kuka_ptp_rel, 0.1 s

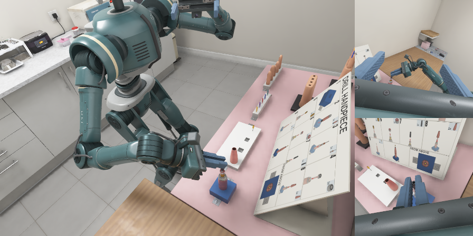R joints 12 43 6 106 -109 66 -27, 532 -322 963, 68 48 -55, 58 -82 0, 7. L joints 67 21 -38 130 -119 58 30, 372 -69 1273, 34 -94 -7, -94 -35 6, 110. Torso joints 394. Base. Camera 661 -654 1471, -44 60 -67, 87 46 -16

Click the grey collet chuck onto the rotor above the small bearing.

R: PTP_REL {A1 -0.19, A2 -0.12, A3 -0.03, A4 -0.13, A5 -0.04, A6 -0.21, A7 -0.24}
R: GRIP(0.0)
